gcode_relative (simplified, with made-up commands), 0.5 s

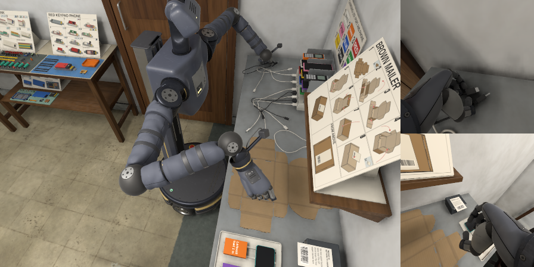R 499 -400 1047, 24 24 -94, 71 -71 0, 13, tips 17 28 106, 17 67 108, 6 43 74, -10 40 66, -22 39 60. L 360 699 776, 41 33 -85, 62 -78 0, 11, tips 18 -28 106, 18 -65 107, 6 -43 74, -10 -40 66, -21 -39 60. Base. Camera 471 -806 1804, -27 58 -77, 93 35 -6

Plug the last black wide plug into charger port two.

T1 G91 G1 X0.0 Y0.0 Z0.0 A0.0 B0.0 C0.0 S13.0
T2 G91 G1 X0.0 Y0.0 Z0.0 A-0.4 B-0.2 C-0.1 S2.6
T2 M100 (thumb) 0.1 -6.2 -0.1
T2 M100 (index) 0.7 8.6 0.2
